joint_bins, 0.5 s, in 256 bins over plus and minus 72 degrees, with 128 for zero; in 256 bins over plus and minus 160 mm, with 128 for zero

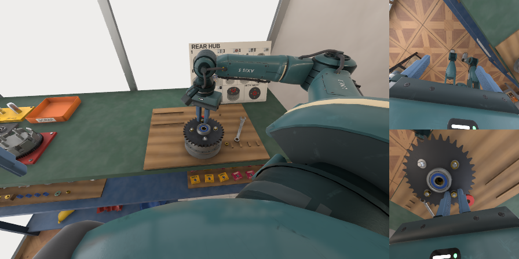R joints 82 72 -83 115 -93 90 108, 399 -327 112, 0 0 -100, 90 43 0, 18. L joints 105 48 -81 116 -72 103 -109, 377 177 261, 0 0 -100, 0 -100 0, 110. Torso joints 411. Base. Head -38 47. Camera 92 -49 489, 54 -42 -73, -61 -79 0

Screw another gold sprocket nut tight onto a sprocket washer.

129 128 131 128 130 131 75 41 128 128 128 128 128 128 128 255 128 128 128 128 128 128
